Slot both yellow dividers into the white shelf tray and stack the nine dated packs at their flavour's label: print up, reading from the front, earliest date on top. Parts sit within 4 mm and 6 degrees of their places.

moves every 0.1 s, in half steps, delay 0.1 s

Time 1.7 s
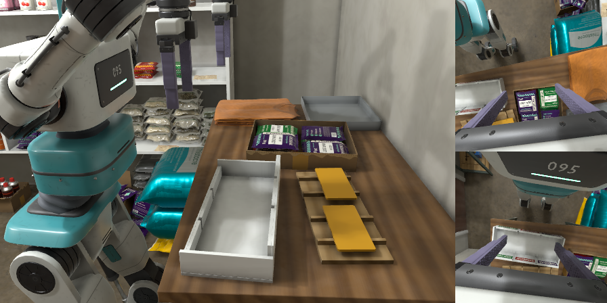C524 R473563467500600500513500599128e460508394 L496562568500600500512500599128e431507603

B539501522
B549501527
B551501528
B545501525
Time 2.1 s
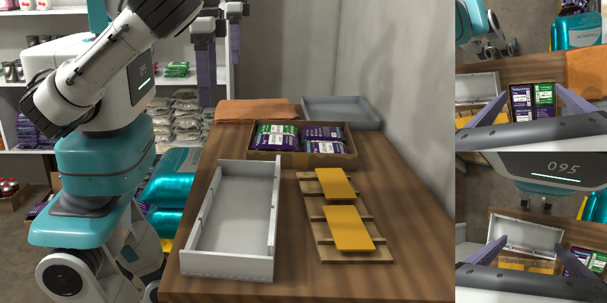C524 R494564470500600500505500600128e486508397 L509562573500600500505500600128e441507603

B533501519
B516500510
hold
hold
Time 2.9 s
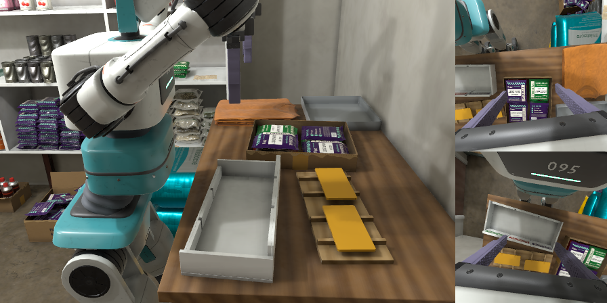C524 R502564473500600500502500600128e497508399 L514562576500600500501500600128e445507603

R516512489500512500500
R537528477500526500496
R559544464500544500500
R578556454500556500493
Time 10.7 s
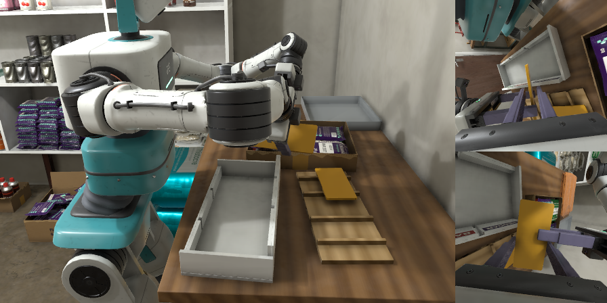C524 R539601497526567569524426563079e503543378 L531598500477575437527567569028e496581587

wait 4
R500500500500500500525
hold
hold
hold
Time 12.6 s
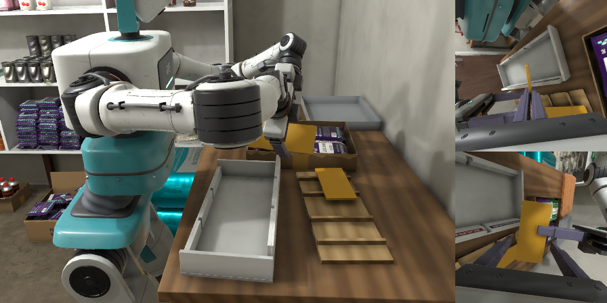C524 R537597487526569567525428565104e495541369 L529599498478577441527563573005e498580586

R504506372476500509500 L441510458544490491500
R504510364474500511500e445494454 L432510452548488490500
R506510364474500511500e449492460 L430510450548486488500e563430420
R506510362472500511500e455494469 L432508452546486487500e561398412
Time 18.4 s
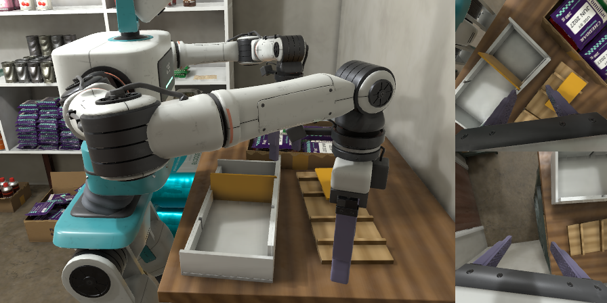C524 R542602374500600500536500593104e471541351 L541608485499600500582501557095e517552555

L626514514500576496513e505496462
L618526514500572498500e506506450
L604540511500564498500e504512446
L570546508500542496500e503512460
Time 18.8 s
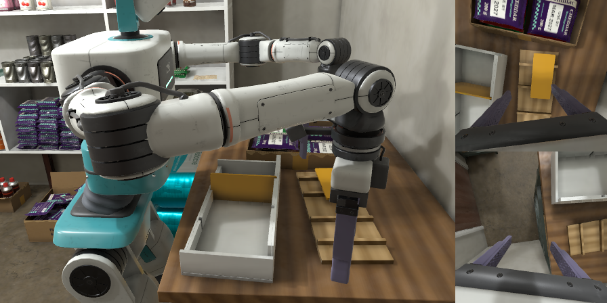C524 R542602374500600500536500593104e471540351 L566613488498600500600502507108e518552544

L536540503500522496500e499516482
L514526500e500514492
L504510500500502496503
hold
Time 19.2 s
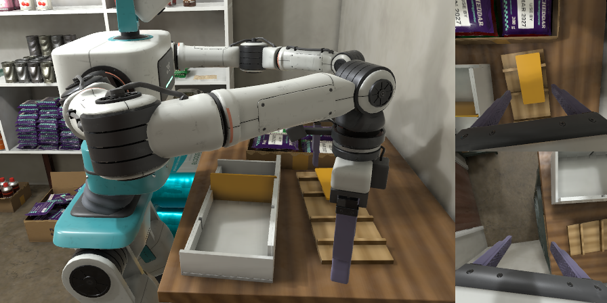C524 R543602374500600500536500593104e471540351 L571618488500600500600500497108e518555541

hold
hold
hold
hold
L500520498
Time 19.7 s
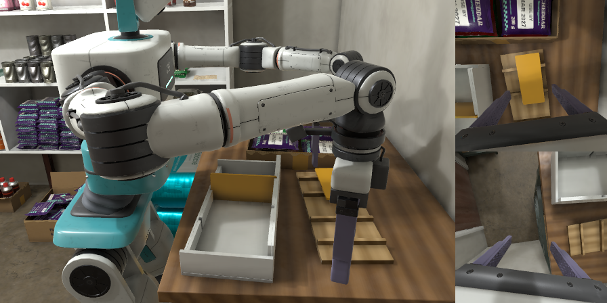C524 R542602374500600500536500593104e471540351 L571618488500600500600500497111e518555542

L502540496
L502562496
L500572498
L500564500
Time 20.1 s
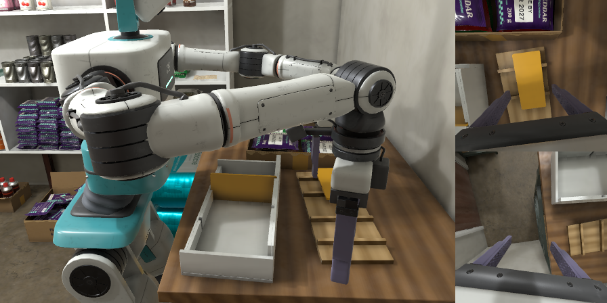C524 R542602374500600500536500593104e471540351 L571631488500600500600500497111e517561541

L500546500500500500500
L500524500
hold
hold
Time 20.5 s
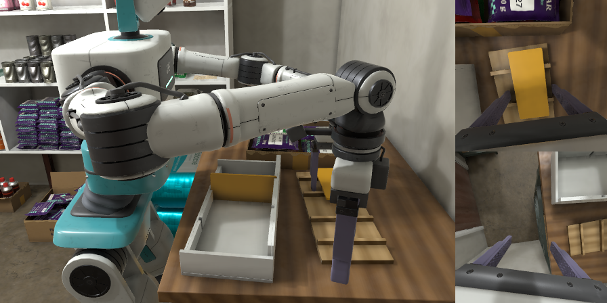C524 R542602374500600500536500593104e471540351 L571637488500600500600500497111e517564540

L500498500500500500461
hold
hold
hold
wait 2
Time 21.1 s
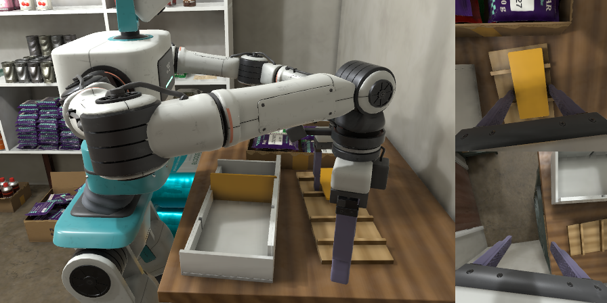C524 R542602374500600500536500593104e471540351 L571637488500600500600500497080e517564540

hold
hold
R499496524504500498495 L500478500500500500492
R500494552510500496485 L500450500
R499488584516500493500 L500416500e506452504
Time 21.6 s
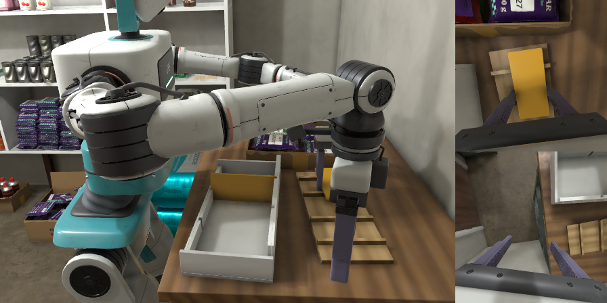C524 R542602378501600502536497593104e471540351 L571633488500600500600500497079e517562540

R499484608522500491474 L500396498498498502500e504444502
R498482624526500491500 L492400496492486506500e502452512
R500482632528500489488 L484420491484472509500
R500480634528498489500 L478448487475460515500
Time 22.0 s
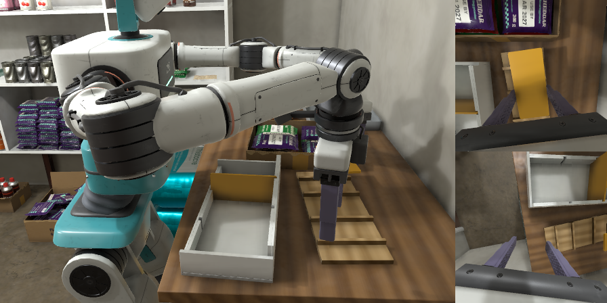C524 R542598402507598519535480591069e473540352 L570613487498600495600502505079e518552543

R500478634528498489489e518494511 L475468483471450519500
R500478634528500491500e522492513 L471482481471446525500
R500478632528500489489e526498515 L471486481471448529500
R502478632530500489500e527498517 L471490481471450531500
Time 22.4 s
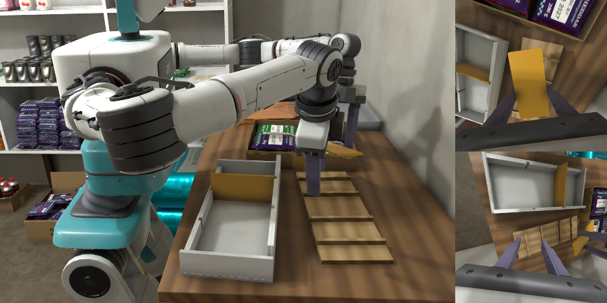C524 R542594431515591538532459585046e477539355 L564606483489595472590522538079e517556553

R500478632530500489490 L471490481473450535500
R500476626528500489500 L473488481475450539500
R500480614524500491496 L473488481477454541500
R501484588520500493500 L473488483479458541500
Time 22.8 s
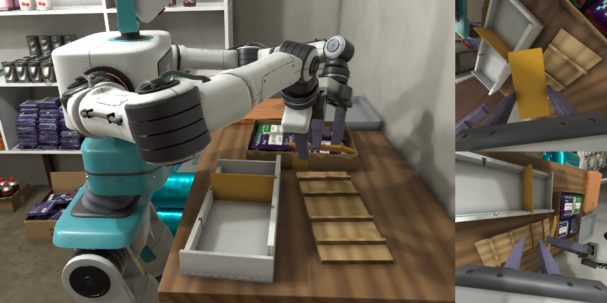C524 R541589458521580556529440575030e485539360 L558604479480583448560552560079e514564562

R500488562514500494500 L476488487481462541500
R499494532508500496500 L482490489485472534500e487522524
L486492492489482524500e491514516
Le496506508
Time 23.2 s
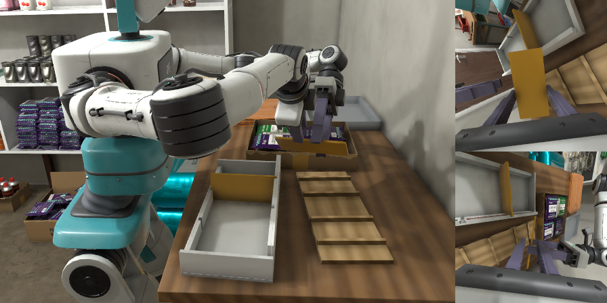C524 R541587470524575562527433570030e488540362 L553602476474569432527572563079e511570567

hold
L500500500500500500500
hold
R502502502
R506510510e508492508
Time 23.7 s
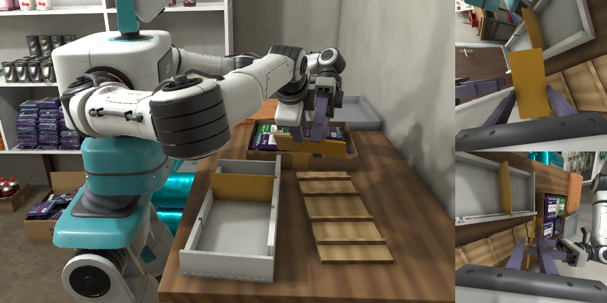C524 R541587470524574562527433569030e488540362 L553601476474567431524574563079e511570567

R507522520e517498517
R513534530e525506521
R515544536
R513540532
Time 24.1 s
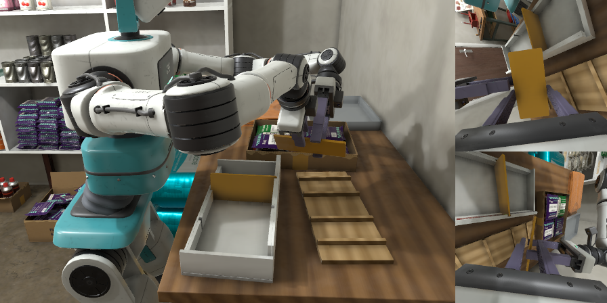C524 R544594476523575562527433570030e493540367 L553601476474567431524574563079e511570567

R509528522
R504514512
hold
hold
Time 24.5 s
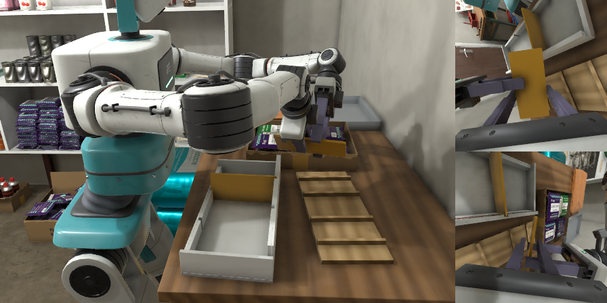C524 R545598479524574562527433570030e496542370 L553601476474567431524574563079e511570567

R500500500500500500470
hold
hold
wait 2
R500500498
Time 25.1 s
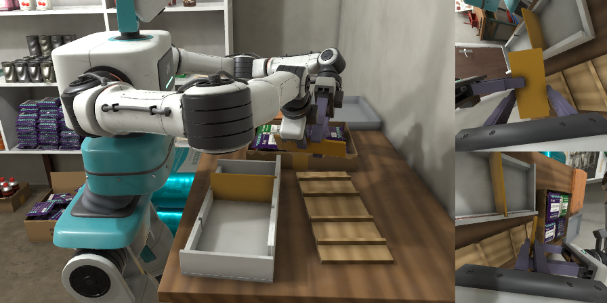C524 R545598479524574563527433569005e496542370 L553602476474567431524574563079e511570567

hold
hold
L500500500500500500525
hold
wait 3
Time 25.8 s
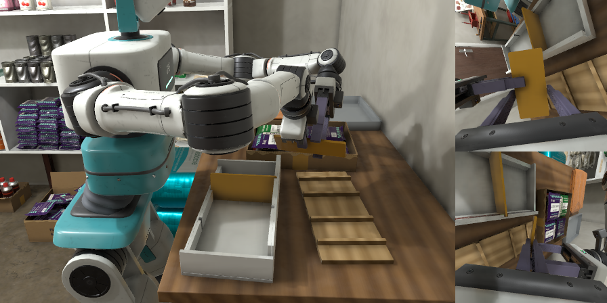C524 R545598479524575562527433570005e496542370 L553602476474567431524574563104e511570567

hold
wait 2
L506486514
R496500498 L509474528
R476502485490498502500 L507476538508500496500
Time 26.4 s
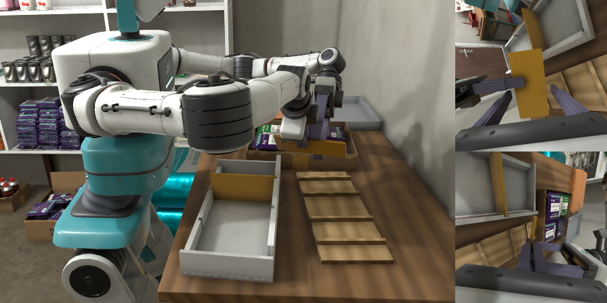C524 R545598479524575562527433570005e496542369 L554599478474567431524574563104e511568568

R453506468480496503500 L501486542518500493500
R424508448468492507500 L491498546530500489500
R400512429456488511500e480454493 L482508551538500487500
R387512418450486512500e480446499 L480512551543502483500
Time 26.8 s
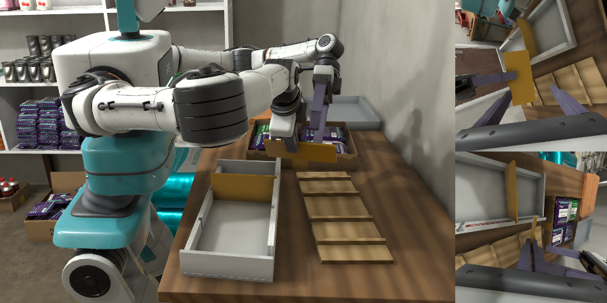C524 R533600470519585549525448582005e492535367 L553598487479579443528561574104e510562573

R381512416450486514500e484450503 L480514553545502483500
R383510416449486516500e492458510 L480514553545500483500
R391508420453486517500e497464516 L480512553543500483500
R414506439464488515500e501470516 L480510551542500485500
